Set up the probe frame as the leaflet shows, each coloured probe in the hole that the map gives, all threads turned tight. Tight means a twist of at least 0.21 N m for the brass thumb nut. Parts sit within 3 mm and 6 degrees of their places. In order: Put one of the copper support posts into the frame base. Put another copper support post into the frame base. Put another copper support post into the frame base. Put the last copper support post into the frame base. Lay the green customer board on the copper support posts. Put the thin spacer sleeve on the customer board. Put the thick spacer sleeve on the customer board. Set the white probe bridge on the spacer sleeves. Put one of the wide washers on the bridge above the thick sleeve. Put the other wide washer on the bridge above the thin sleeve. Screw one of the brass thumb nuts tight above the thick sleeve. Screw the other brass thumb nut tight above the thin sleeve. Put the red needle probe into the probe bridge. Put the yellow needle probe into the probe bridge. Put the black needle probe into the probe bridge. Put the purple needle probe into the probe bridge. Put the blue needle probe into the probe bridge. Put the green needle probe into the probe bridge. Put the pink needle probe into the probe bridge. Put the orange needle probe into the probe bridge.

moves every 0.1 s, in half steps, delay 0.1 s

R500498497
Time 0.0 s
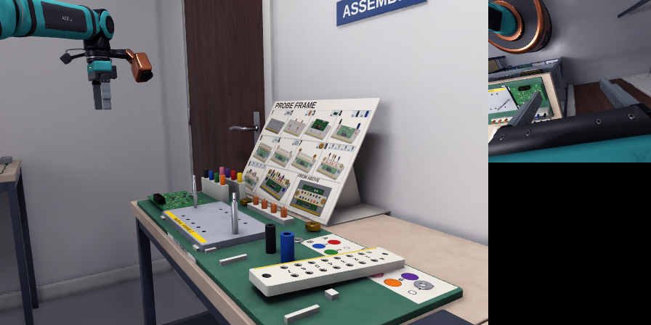C509 R399503529500600500448500586110

R511502491500504500500
R527510482500508500500
R555522466500518500500
R584534449500528500500
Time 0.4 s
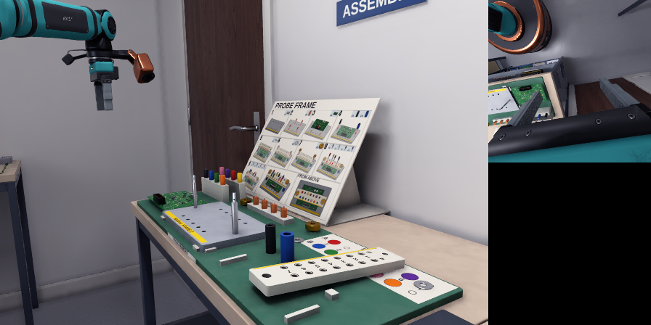C509 R402505527500600500452500587110

R608544438500538500500
R619550432501544499460
R624554429501550499460
R625554428501556499460
